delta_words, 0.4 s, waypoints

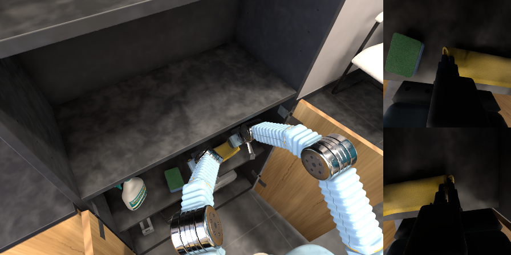R 185 940 613, -20 92 34, 86 0 51, 9. L 8 940 505, -24 89 40, 86 0 51, 5. Camera 1437, 0 80 60, 100 0 0

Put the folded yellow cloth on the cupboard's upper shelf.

R left 8 down 27 away 11 tipaway 1 close 5 L left 8 down 27 away 11 tipaway 0 close 5
